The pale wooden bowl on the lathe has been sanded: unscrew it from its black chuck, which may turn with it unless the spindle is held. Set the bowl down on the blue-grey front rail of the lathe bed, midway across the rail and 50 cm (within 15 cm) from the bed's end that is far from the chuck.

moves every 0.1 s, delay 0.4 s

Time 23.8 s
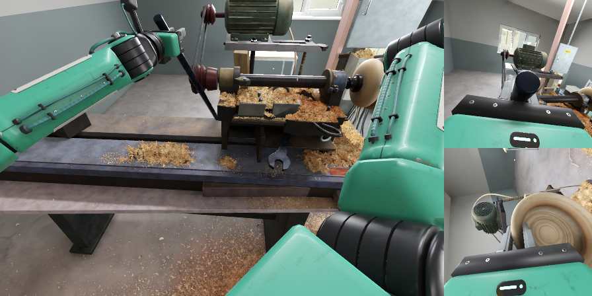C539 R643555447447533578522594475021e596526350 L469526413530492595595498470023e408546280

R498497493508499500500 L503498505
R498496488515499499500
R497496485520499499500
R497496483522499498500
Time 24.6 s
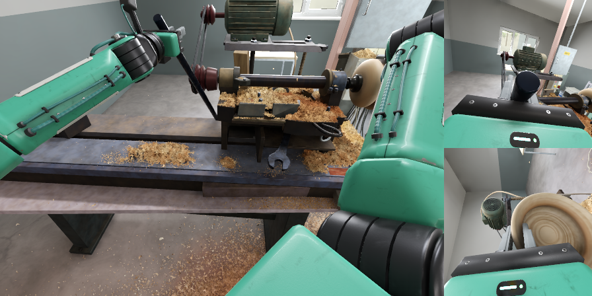C539 R642554444448516584524597496021e594522350 L469525414530490595595498470023e408548281

R497501491512499499500 L504500506
L504500506496500502500
L504500507
hold
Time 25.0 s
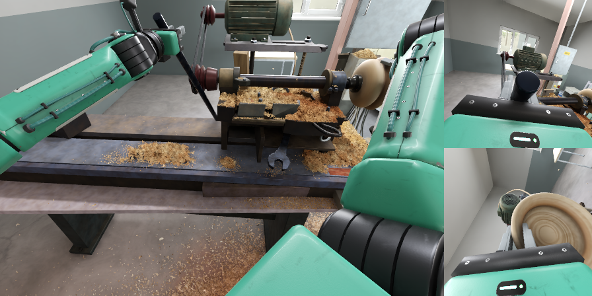C539 R642554437448487584528591531021e597520348 L469524414530491595595498470023e409547281

L504501507
L504501508
hold
hold
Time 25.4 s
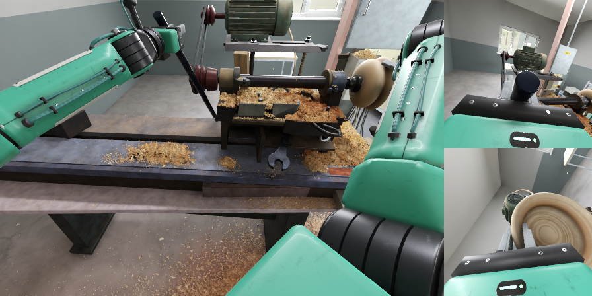C539 R642555435448482584528589537021e599522347 L469524415530492595595498470023e410544281

L504502508
L504504508
L504506508
L505508508
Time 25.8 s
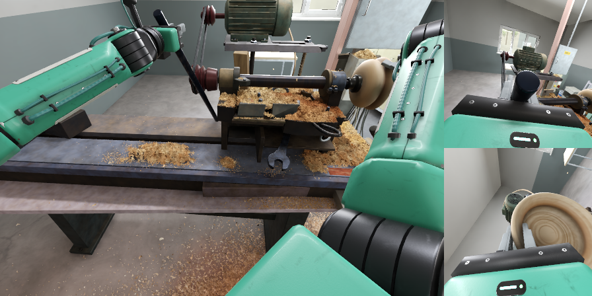C539 R642555435448482584528589537021e599522347 L469523415530492595595498469023e410543282

L505509509
hold
hold
hold
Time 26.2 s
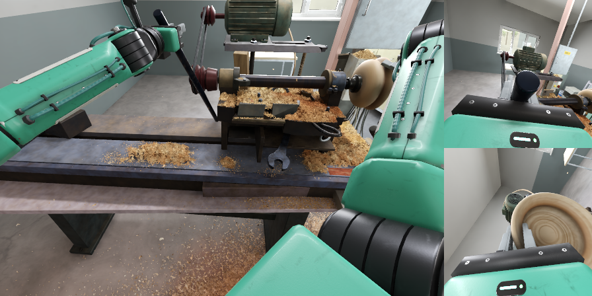C539 R642555436448482583528589537021e599522348 L469523416530492595595498469023e410543282

R498497514480499502525
R500496526462499503500 L505509510
R502501528460500503500
R505506525463500503500 L505508510
R504507520471500503460 L505508511
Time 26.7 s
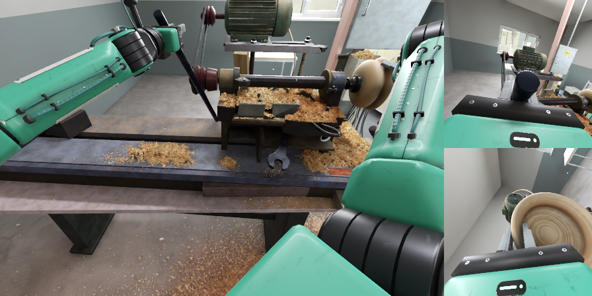C539 R642555436448482583528589537021e599522348 L469523416530492595595498469023e411543282

R503504510485501501460
R501500499503501500460
R499497488522500499475 L505508510
R496495478533500497500
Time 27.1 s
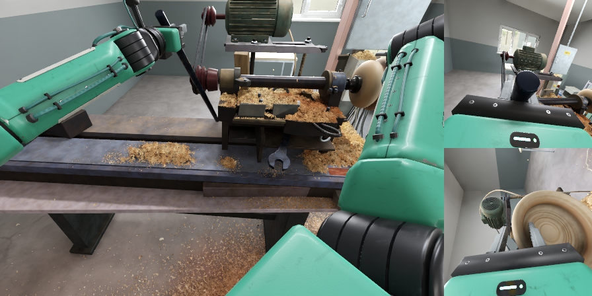C539 R642554447446527580523596484046e597525352 L470523416530492595595498469023e412543283

R496498473540500496500 L505509509
R496501472542499496500
R497502481527499498500
R498500495507499500525 L505508510
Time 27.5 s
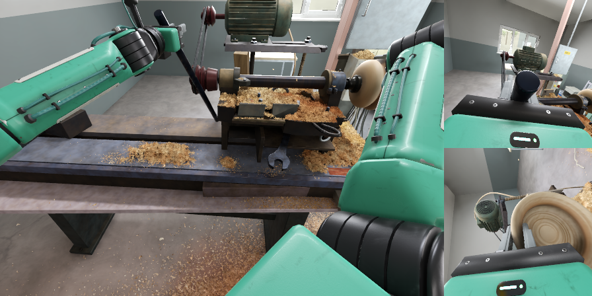C539 R643554447447524581523596486022e596524351 L469523416530492595595498469023e411543283

R498498511483499501500 L505508510
R501498525464500503500
R503500528460500504500
R504505525464500503500
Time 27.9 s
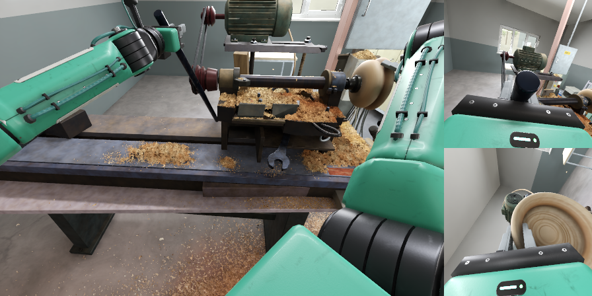C539 R642555436448482583528589537021e600522347 L469523416530492595595498469023e411543282

R505507521470501502460
R503505512483501501460
R501501501499501501460
R500498489518500499500
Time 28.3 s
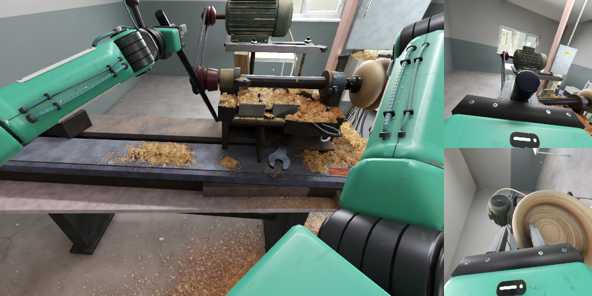C539 R642553444447514583524597499046e596522350 L470523416530492595595498469023e412543283

R498496480531500497500e490477497
R498499475539500497500
R498503473543499497461
R498502480532499497500
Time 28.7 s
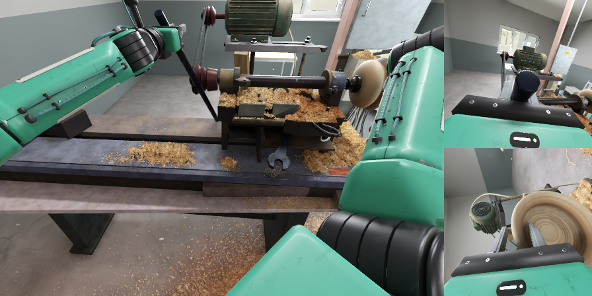C539 R643555449447534577522594474046e598527351 L470523416530492595595498469023e412543283

R498501492512500498524 L505509509
R499498509488499500500
R501497523466499502500
R502500528459500503500 L505508510
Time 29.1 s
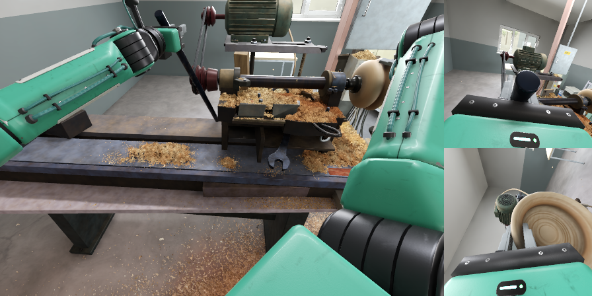C539 R642554438448489585526592528022e599522348 L469523416530492595595498469023e411543282

R504504525463501503500
R505506522468501503460
R503505514480500502460
R501502504495500501460
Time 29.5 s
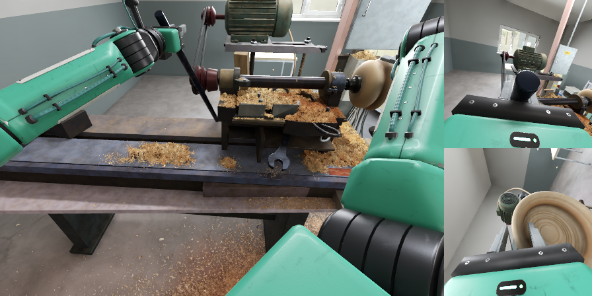C539 R642554440447500585526595516046e597521349 L470523416530492595595498469023e412543283

R499497492515500499500
R497495481530500498500
R496497475538500497500 L505509509
R496500472542500497500
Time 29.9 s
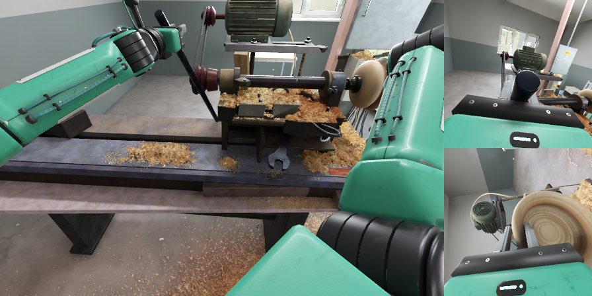C539 R643555449446536576523593472022e599528351 L470523416530492595595498469023e412543283

R496502477534499498500
R497501489516499499500 L505508510
R498499505493499501525
R499496520471499503500
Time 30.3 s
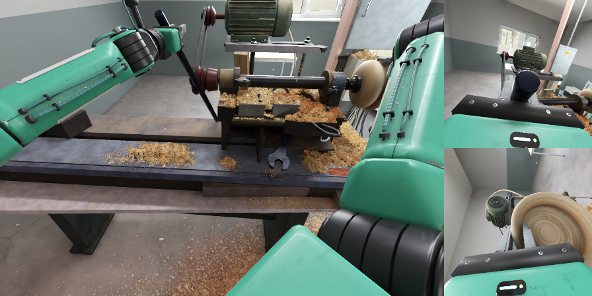C539 R643554442448506585526596509021e597521349 L470523416530492595595498470023e412543283

R500498527461499504500
R503503526462500503500 L504509509
R505507524465501503460 L504508510
R503505516477501502460
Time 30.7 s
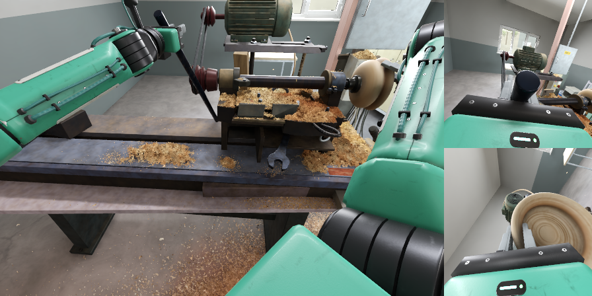C539 R642555437448486584528590532021e600521347 L469523416530492595595498470023e411543283

R501503506492501501468 L505508510
R499497494511500499500
R497495482527500498500e488476497 L505509509
R496496475537500497500e496480494
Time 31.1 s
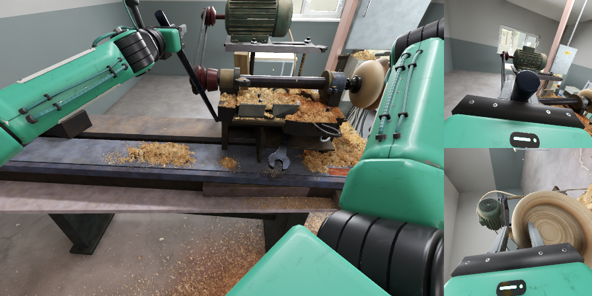C539 R643555448446530579523595479032e598526351 L470523416530492595595498469023e412543283

R496500472542499497500
R496502475537499497500 L505508510
R497502487520500499500
hold
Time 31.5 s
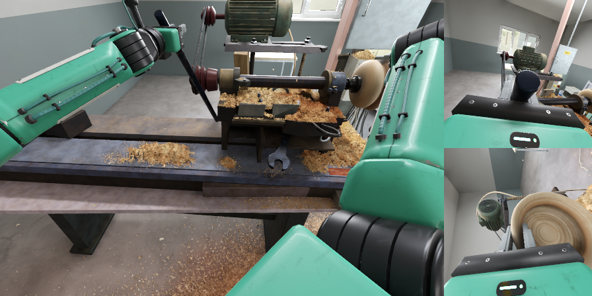C539 R643554445447521582524597491021e596523350 L470523416530492595595498470023e411543282

R497499500
L504508509
hold
hold
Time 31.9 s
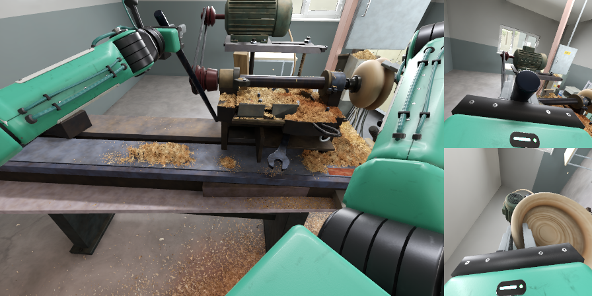C539 R642555436448481583528588538021e601522347 L469523416530492595595498469023e411543283

R499497514480499502525 L505509509
R500496526461499504500
R501500528460500504500
R504505525464501503500 L504508510
R505506520471501503460
